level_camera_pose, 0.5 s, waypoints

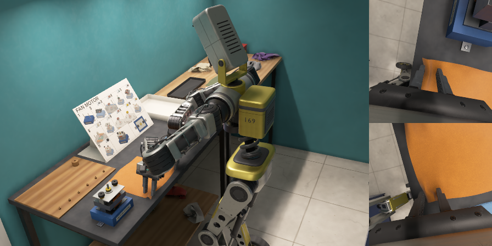R -119 955 1364, -14 97 -22, -87 -1 49, 30. L -211 955 1189, -14 97 -22, -87 -1 49, 29. Base. Camera 970, -3 47 88, 100 7 0
R470739591486597478413499549030 L447739547486597478413499549029 B500500500

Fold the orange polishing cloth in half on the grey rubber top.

R468739592486597478413498549016 L445739548486597478413499549016
